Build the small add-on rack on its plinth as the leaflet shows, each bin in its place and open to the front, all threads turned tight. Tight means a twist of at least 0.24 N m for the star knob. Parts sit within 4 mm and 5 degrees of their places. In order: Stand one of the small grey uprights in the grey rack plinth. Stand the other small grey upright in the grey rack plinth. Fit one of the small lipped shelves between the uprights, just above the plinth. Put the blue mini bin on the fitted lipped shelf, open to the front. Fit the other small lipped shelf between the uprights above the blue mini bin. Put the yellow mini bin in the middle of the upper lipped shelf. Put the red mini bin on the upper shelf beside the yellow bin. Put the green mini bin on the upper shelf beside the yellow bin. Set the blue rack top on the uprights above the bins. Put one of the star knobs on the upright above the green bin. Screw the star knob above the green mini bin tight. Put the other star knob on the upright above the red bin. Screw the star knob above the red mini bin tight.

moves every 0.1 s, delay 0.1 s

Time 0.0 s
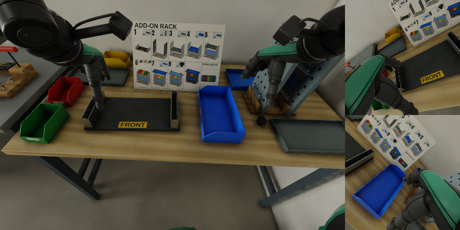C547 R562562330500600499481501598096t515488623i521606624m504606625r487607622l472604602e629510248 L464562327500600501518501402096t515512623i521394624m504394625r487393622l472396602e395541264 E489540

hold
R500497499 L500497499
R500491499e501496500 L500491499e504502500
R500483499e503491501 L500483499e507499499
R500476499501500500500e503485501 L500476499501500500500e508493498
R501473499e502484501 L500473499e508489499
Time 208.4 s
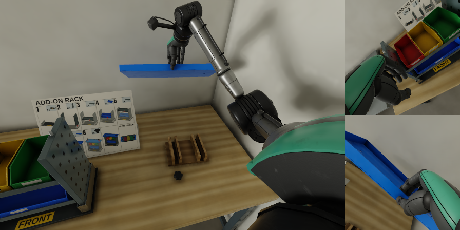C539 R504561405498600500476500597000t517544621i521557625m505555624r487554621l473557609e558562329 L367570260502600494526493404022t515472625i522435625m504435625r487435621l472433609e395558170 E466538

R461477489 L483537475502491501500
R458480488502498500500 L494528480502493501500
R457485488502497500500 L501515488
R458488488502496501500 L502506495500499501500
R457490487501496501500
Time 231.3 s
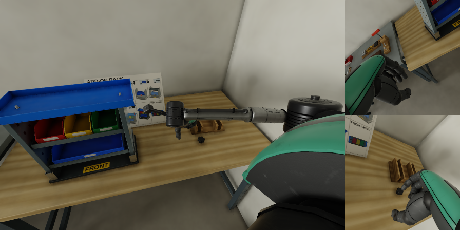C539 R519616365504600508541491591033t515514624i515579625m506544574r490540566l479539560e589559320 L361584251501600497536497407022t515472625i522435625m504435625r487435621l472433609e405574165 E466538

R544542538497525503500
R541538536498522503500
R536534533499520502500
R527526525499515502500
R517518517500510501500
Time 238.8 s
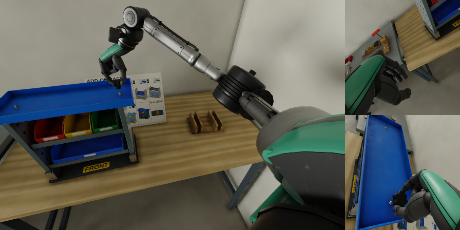C539 R455564374500600498403500524018t515524624i515569625m507545562r490542556l478542551e546548334 L361584251501600497536497407022t515472625i522435625m504435625r487435621l472433609e405574166 E466538

R501501500
R501504499501500502500t500516496i503483495r500501499
R502505499501500503500
R502505499500500503500
R502505498500500502500
R501506498500500502500
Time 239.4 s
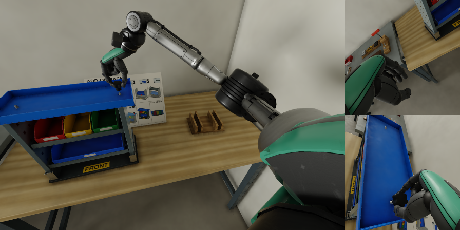C539 R456566374497600499403497524018t514524624i516568625m507545562r490543556l478542551e549550334 L361584251501600497536497407022t515472625i522435625m504435625r487435621l472433609e405574165 E466538

R501505499
R500505500
R500504500e503499500
R500504500
R500502500
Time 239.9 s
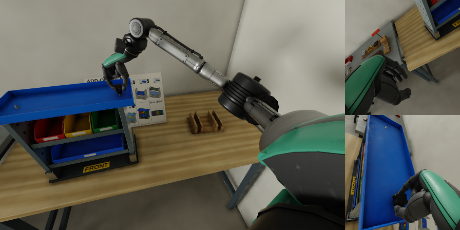C539 R456569373495600499403496524018t514524624i516568625m507545562r490543556l478542551e551552333 L361584251501600497536497407022t515472625i522435625m504435625r487435621l472433609e405574165 E466538

R500502500
Rt502517496
hold
Rt501513497i501487497
Rt500502499i500499499m500500502r500500501l500500501
Rt499495500i500505500r500499502l500499502
Rt496496500i504504500m500500503r500499503
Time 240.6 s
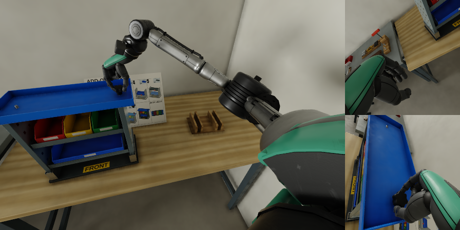C539 R456570373495600499403496524019t514523624i516570625m507545563r490543556l478542552e551552333 L361584251501600497536497407022t515472625i522435625m504435625r487435621l472433609e405574166 E466538

Rt489499500i510500500l501499502
Rt485505500i515495500m500500502r500500502l501500502
Rt485508500i514492500m500500502
Rt493509500i507492500r500500501
Rt503512500i499490499r500500501l500500501
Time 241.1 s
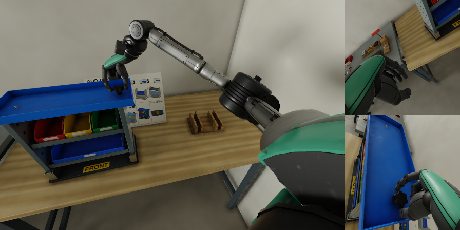C539 R456570374495600499403496524015t497525624i533566626m506545567r490542560l479541555e551552333 L361584251501600497536497407022t515472625i522435625m504435625r487435621l472433609e405574165 E466538

Rt510514499i493487497m500500501
Rt511514499i492486496
Rt513509500i493489497
Rt513509499i492489496m500500501r500500501l500500501
Rt513509499i491489496
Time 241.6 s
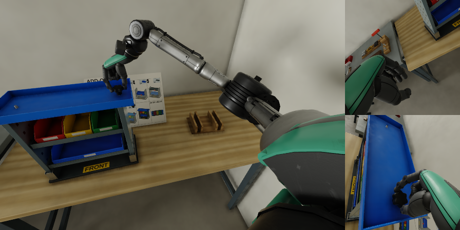C539 R456570374495600499403495524010t500529625i531563626m506545568r490542561l478541555e551552333 L361584251501600497536497407022t515472625i522435625m504435625r487435621l472433609e405574165 E466538

Rt513511497i491489495
Rt514512497i492489496
Rt514513496i493488496
Rt513514496i494487496
Ri495486496
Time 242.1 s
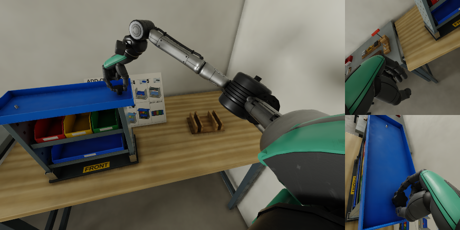C539 R456570374495600499403496524018t510524625i520568626m506545569r490542562l478541556e551552333 L361584251501600497536497407022t515472625i522435625m504435625r487435621l472433609e405574165 E466538

Rt508516496
Rt502499500i498502500
Rt501496500i499505500
Rt498496500i501504500
Rt492499500i508501500
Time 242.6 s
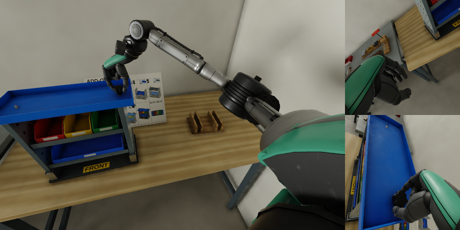C539 R456570373495600499403495524023t516521625i514572626m507545569r490542562l478541556e551552333 L361584251501600497536497407022t515472625i522435625m504435625r487435621l472433609e405574165 E466538

Rt485503500i515497500
Rt483508499i517493499
Rt488509499i511492499
Rt497510500i502490499
Rt507513499i495488498
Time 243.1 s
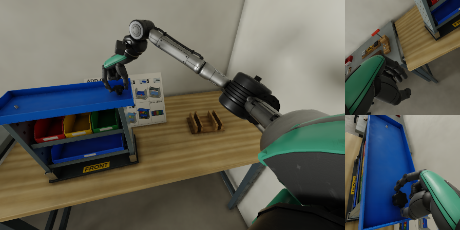C539 R456570373495600499403496524013t496527624i533565625m506545569r490542562l478541556e551552333 L361584251501600497536497407022t515472625i522435625m504435625r487435621l472433609e405574165 E466538

Rt511515499i492486497
Rt513510500i493488497
Rt513509500i492489497
Rt513510499i492489496
Rt513511498i491489496
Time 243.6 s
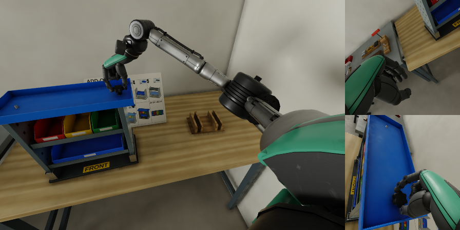C539 R456570374495600499403495524012t501527625i530564626m506545569r490542562l478541556e551552333 L361584251501600497536497407022t515472625i522435625m504435625r487435621l472433609e405574165 E466538

Rt514512496i492488495
Rt514513496i492488495
Rt513514496i493487496
Rt511515496i494486496
Rt509516496
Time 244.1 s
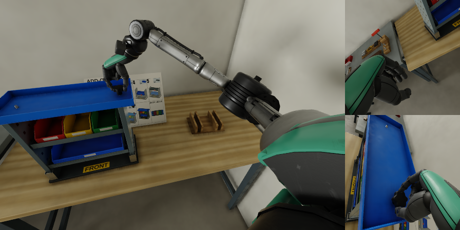C539 R456570374495600499403495524019t512523625i518568626m506545569r490542562l478541556e551552333 L361584251501600497536497407022t515472625i522435625m504435625r487435621l472433609e405574165 E466538

Rt503500500i497501500
Rt501497500i499504500
Rt500496500i500504500
Rt495498499i505502499
Rt488501500i512499500
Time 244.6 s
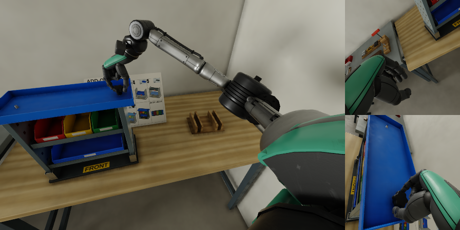C539 R456570373495600499403495524024t515520625i515573626m507545569r490542562l478541556e551552333 L361584251501600497536497407022t515472625i522435625m504435625r487435621l472433609e405574166 E466538

Rt483506500i517494500
Rt484509500i514492500
Rt493510499i506491499
Rt504512499i497489498
Rt510515499i492486497
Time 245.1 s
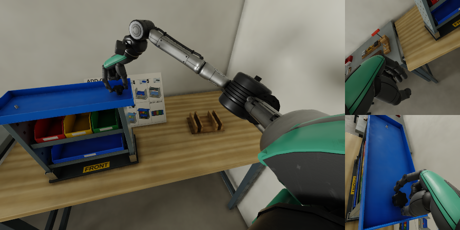C539 R456570373495600499403496524011t496528624i534564625m506545569r490542562l478541556e551552333 L361584251501600497536497407022t515472625i522435625m504435625r487435621l472433609e405574165 E466538

Rt513511500
Rt514510500i493488497
Rt513511499i492488496
Rt513511498i491488496
Rt514512497i491488495
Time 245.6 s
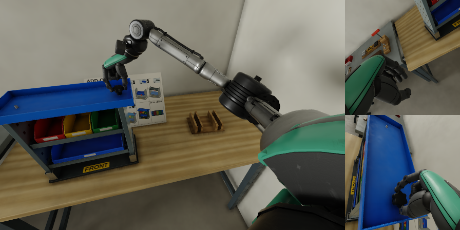C539 R456570374495600499403495524013t501527625i529565626m506545569r490542562l478541556e551552333 L361584251501600497536497407022t515472625i522435625m504435625r487435621l472433609e405574165 E466538

Rt514513496i492488495
Rt514514496i493487495
Ri494486496
Rt510516496i495485496
Rt504501499i496500500
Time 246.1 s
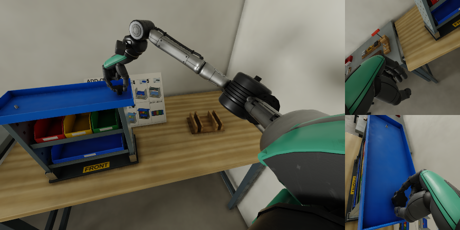C539 R456570374495600499403495524019t513523625i517569626m506545569r490542562l478541556e551552333 L361584251501600497536497407022t515472625i522435625m504435625r487435621l472433609e405574165 E466538

Rt502498499i498502500
Rt501497500i500504500
Rt498498500i503502500
Rt491500500i510500500
Rt484504500i515496500
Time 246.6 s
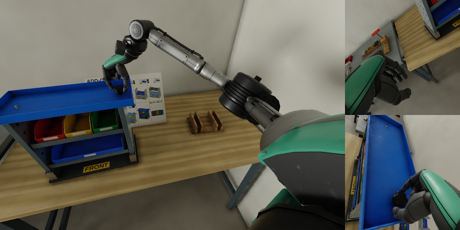C539 R456570373495600499403495524024t514520624i516573626m506545569r490542562l478541556e551552333 L361584251501600497536497407022t515472625i522435625m504435625r487435621l472433609e405574166 E466538

Rt483508500i516492500
Rt489509500i509492500
Rt500511499i501490498
Rt508514499i493487497
Rt511516499i491485496
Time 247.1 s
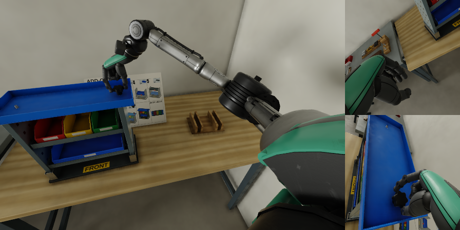C539 R456570373495600499403496524011t496528624i533564625m506545569r490542562l478541556e551552333 L361584251501600497536497407022t515472625i522435625m504435625r487435621l472433609e405574165 E466538

Rt513511500i492487497
Rt514511499i493488496
Rt514511498i492488495
Rt514512497i491488495
Rt515513497i491488495
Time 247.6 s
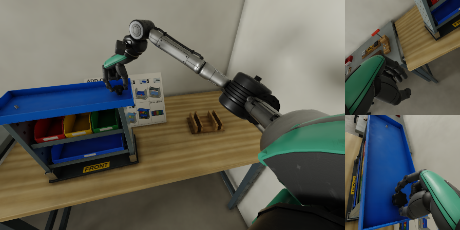C539 R456570374495600499403496524015t502525625i529566626m506545569r490542562l478541556e551552333 L361584251501600497536497407022t515472625i522435625m504435625r487435621l472433609e405574165 E466538

Rt514515496i492487495
Rt513516496i493486496
Rt511517496i495485496
Ri497484496
Rt502500499i498500500
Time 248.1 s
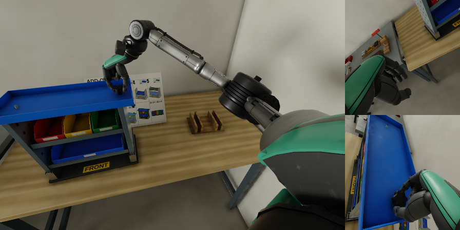C539 R456570374495600499403496524020t515523625i516570626m506545569r490542562l478541556e551552333 L361584251501600497536497407022t515472625i522435625m504435625r487435621l472433609e405574165 E466538

Rt500497499i499503500
Rt499497499i501503500
Rt493499500i506501500
Rt486503500i513497500
Rt482507500i516493500
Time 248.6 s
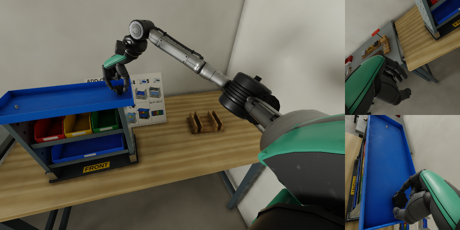C539 R456570373495600499403495524024t512520624i519573626m506545569r490542562l478541556e551552333 L361584251501600497536497407022t515472625i522435625m504435625r487435621l472433609e405574166 E466538

Rt487509500i513492500
Rt496510500i505491499
Rt505513500i496488498
Rt510515499i492485496
Rt513512499i492487496
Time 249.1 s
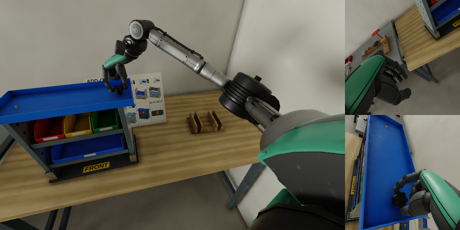C539 R456570373495600499403496524011t497528625i533564626m506545569r490542562l478541556e551552333 L361584251501600497536497407022t515472625i522435625m504435625r487435621l472433609e405574165 E466538

Rt513511499i492488496
Rt513511499i491488496
Rt514512498i491488496
Rt515513497i491488495
Rt515514496i491487495
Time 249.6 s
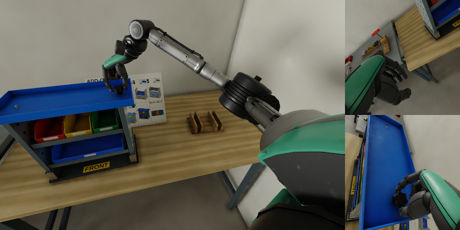C539 R456570373495600499403496524016t502525625i527567626m506545569r490542562l478541556e551552333 L361584251501600497536497407022t515472625i522435625m504435625r487435621l472433609e405574166 E466538

Rt514515496i492486495
Rt513517496i494485496
Rt510518496
Rt503503499i497499499
Rt500499499i498502499
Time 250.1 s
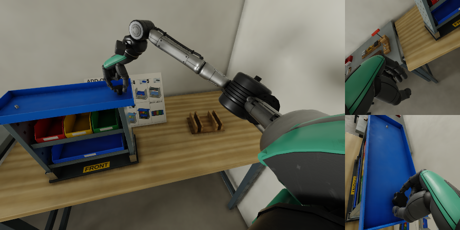C539 R456570373495600499403496524021t517521625i516570626m506545569r490542562l478541556e551552333 L361584251501600497536497407022t515472625i522435625m504435625r487435621l472433609e405574166 E466538

Rt499498499i499503499
Rt495499500i503501500
R501500500t488502500i511498500
Rt483506500i516494500
Rt484509500i516491500
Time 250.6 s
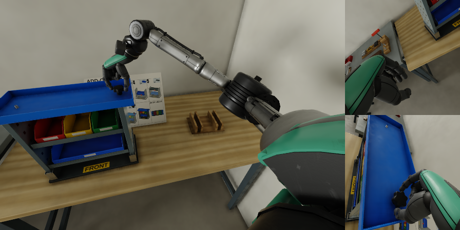C539 R456570374495600499403496524024t508520624i522572625m506545569r490542562l478541556e552552333 L361584251501600497536497407022t515472625i522435625m504435625r487435621l472433609e405574165 E466538

Rt492509500i508491500
Rt502512500i499489499
Rt509514499i493487497
Rt511514498i492486496
Rt512509499i492489496
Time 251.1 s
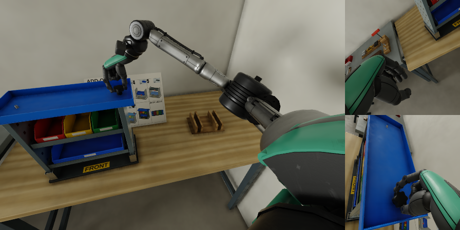C539 R456570373495600499403496524008t498530625i532562626m506545569r490542562l478541556e552552333 L361584251501600497536497407022t515472625i522435625m504435625r487435621l472433609e405574165 E466538

Rt512509499
Rt513509499i492489496
Rt514510498i492489496
Rt515511497i491489496
Rt515513496i491488495
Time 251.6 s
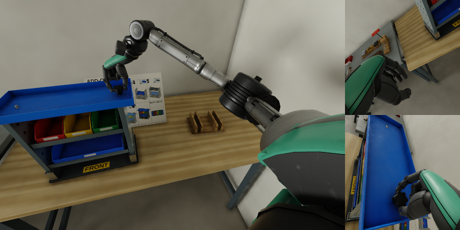C539 R456570373495600499403496524015t503526625i526566626m506545569r490542562l478541556e552552333 L361584251501600497536497407022t515472625i522435625m504435625r487435621l472433609e405574165 E466538

Rt514514496i493487495
Rt512516496i495485496
R500499500i498485496
Rt503499500i498501500
Rt501497499i499503499
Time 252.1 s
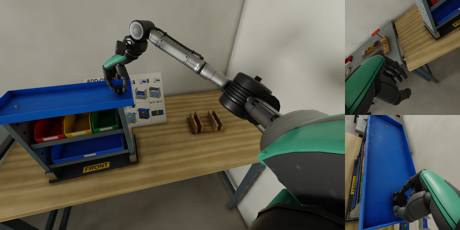C539 R456570374495600499403495524020t516523625i515570626m507545569r490542562l478541556e552552333 L361584251501600497536497407022t515472625i522435625m504435625r487435621l472433609e405574165 E466538

Rt498497499i501503499
Rt492499500i508501500
Rt485503500i515497500
Rt483508500i517493500
Rt488510500i511491500
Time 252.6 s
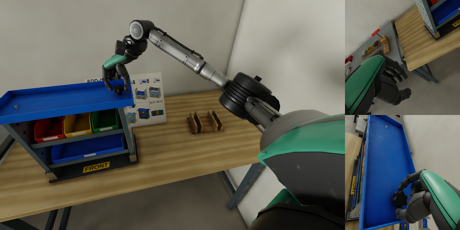C539 R456570374495600499403496524022t504521624i526571625m506545569r490542562l478541556e551552333 L361584251501600497536497407022t515472625i522435625m504435625r487435621l472433609e405574165 E466538

Rt497511500i502490500
Rt507513499i495487498
Rt511514498i492486496
Rt512509500i493489497
Rt512508499i493490496
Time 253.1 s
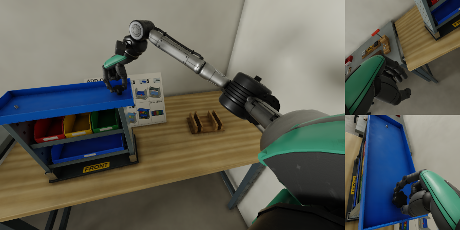C539 R456570373495600499403496524007t498531624i532562626m506545569r490542562l478541556e551552333 L361584251501600497536497407022t515472625i522435625m504435625r487435621l472433609e405574165 E466538

Rt513509499i493490496
Rt514509498i492490496
Rt514510497i491490496
Rt514511497i491489496
Rt514513496i493488495
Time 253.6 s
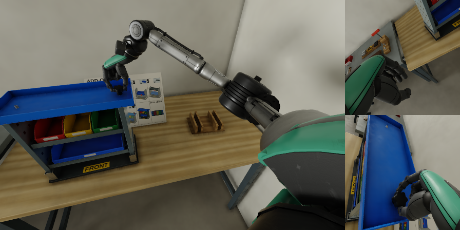C539 R456570374495600499403496524015t505525624i524566626m506545569r490542562l478541556e551552333 L361584251501600497536497407022t515472625i522435625m504435625r487435621l472433609e405574165 E466538

Rt513515496i495487496
Ri497486496
Rt504500500i497501500
Rt502497500i498504500
Rt501496500
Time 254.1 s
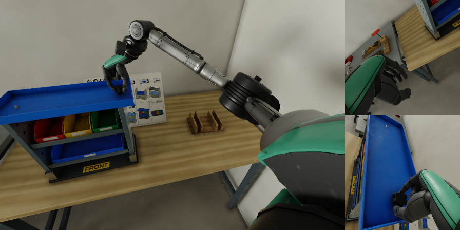C539 R456570374495600499403495524020t515522625i515570626m507545569r490542562l478541556e551552333 L361584251501600497536497407022t515472625i522435625m504435625r487435621l472433609e405574165 E466538

Rt496498500i505502500
Rt487501500i512499500
Rt482506500i517494500
Rt484509499i514492499
Rt494510499i506491499
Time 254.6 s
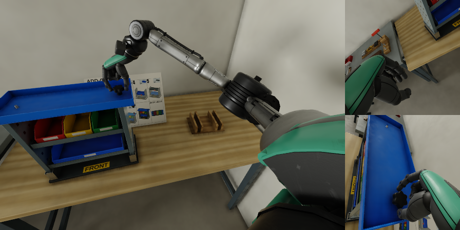C539 R456570373495600499403496524019t500522625i530569626m506545569r490542562l478541556e551552333 L361584251501600497536497407022t515472625i522435625m504435625r487435621l472433609e405574165 E466538

Rt504512499i497489498
Rt510514499i493486497
Rt512510500i493489497
Rt512509500
Rt513509499i493490496
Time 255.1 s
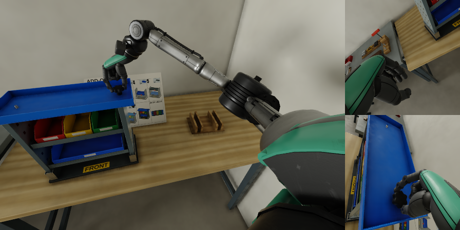C539 R456570374495600499403495524008t499530624i531562625m506545569r490542562l478541556e551552333 L361584251501600497536497407022t515472625i522435625m504435625r487435621l472433609e405574165 E466538

Rt513509498i492490496
Rt514510497i492490496
Rt514511497i491490496
Rt514512497i492489496
Rt513514496i493487496
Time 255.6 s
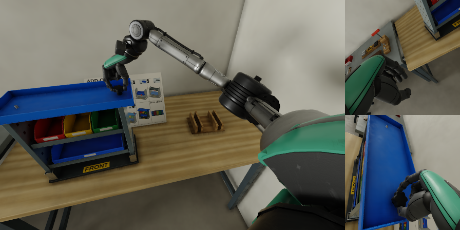C539 R456570374495600499403496524016t507525624i522567626m506545569r490542562l478541556e551552333 L361584251501600497536497407022t515472625i522435625m504435625r487435621l472433609e405574165 E466538

Rt511515496
Rt505500500i497501500
Rt502498500i498503500
Rt502496500i499505500
Rt498497500i502503500
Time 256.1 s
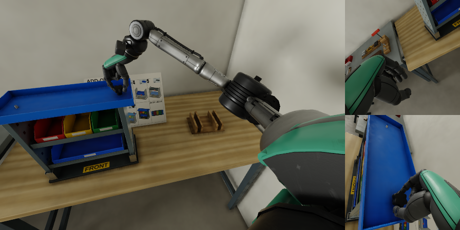C539 R456570373495600499403495524021t515522625i515571626m507545569r490542562l478541556e551552333 L361584251501600497536497407022t515472625i522435625m504435625r487435621l472433609e405574165 E466538

R500500500t491500500i509500500
Rt484504500i515496500
Rt483508499i516492499
Rt490509499i510492499
Rt500511500i501490499
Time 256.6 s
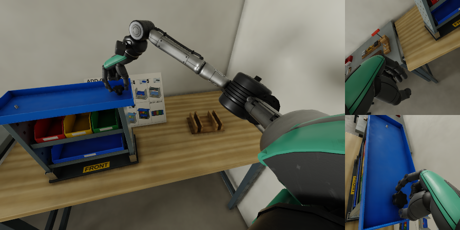C539 R456570373495600499403496524016t498525624i532567625m506545569r490542562l478541556e551552333 L361584251501600497536497407022t515472625i522435625m504435625r487435621l472433609e405574165 E466538

Rt508513500i494487498
Rt510514499i492486497
R500500500t512510500i493489497
Rt513509499i493490496
Rt513509498i492490496
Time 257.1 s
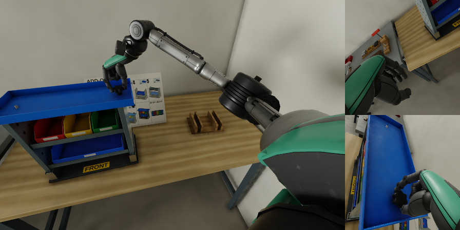C539 R456570374495600499403495524009t499529625i531562626m506545569r490542562l478541556e551552333 L361584251501600497536497407022t515472625i522435625m504435625r487435621l472433609e405574166 E466538

Rt513510497i491490495
Rt514511497i492489496
Rt513513497i492489496
Rt513514496i494488496
Rt511515496i495487496
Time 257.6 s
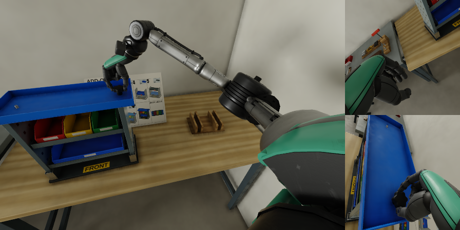C539 R456570374495600499403496524017t509524625i520567626m506545569r490542562l478541556e551552333 L361584251501600497536497407022t515472625i522435625m504435625r487435621l472433609e405574165 E466538

Rt509516496
Rt502499499i497502500
Rt501496499i498505500
Rt499496499i500505500
Rt493498500i506502500
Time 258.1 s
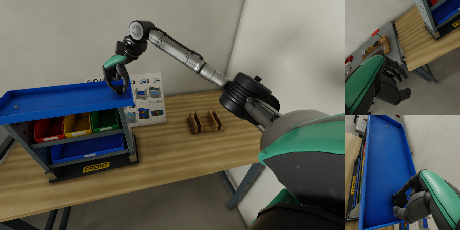C539 R456570373495600499403495524022t516521624i514571625m507545569r490542562l478541556e551552333 L361584251501600497536497407022t515472625i522435625m504435625r487435621l472433609e405574165 E466538

Rt486502500i513498500
Rt483507500i517493500
Rt487509500i513491500
Rt496510500i505491499
Rt505513500i496488498
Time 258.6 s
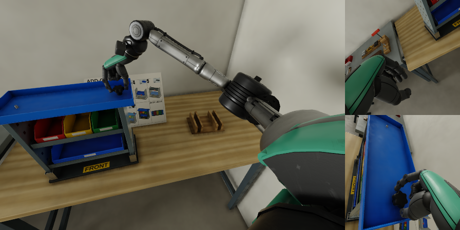C539 R456570374495600499403496524014t497526624i533565626m506545569r490542562l478541556e551552333 L361584251501600497536497407022t515472625i522435625m504435625r487435621l472433609e405574165 E466538

Rt510515499i492486496
Rt512510500i492488497
Rt513510500i493489497
Rt513510499i492489496
Rt513510498i492489496
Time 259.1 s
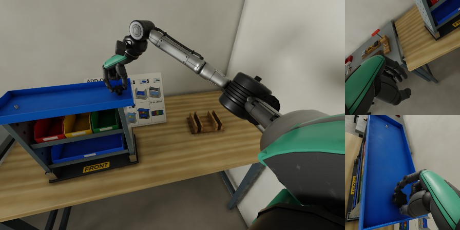C539 R456570374495600499403495524011t501528625i530564626m506545569r490542562l478541556e551552333 L361584251501600497536497407022t515472625i522435625m504435625r487435621l472433609e405574165 E466538

Rt513511497i491489495
Rt514512496i492488495
Rt513514496i493488496
Rt512515496i495487496
Ri496486496
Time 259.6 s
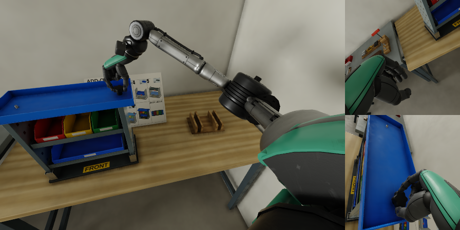C539 R456570374495600499403496524018t511523625i519568626m506545569r490542562l478541556e551552333 L361584251501600497536497407022t515472625i522435625m504435625r487435621l472433609e405574165 E466538

Rt503500499i496501500
Rt501497499i498503500
Rt500496499i499504500
Rt497498500i504503500
Rt489501500i510500500
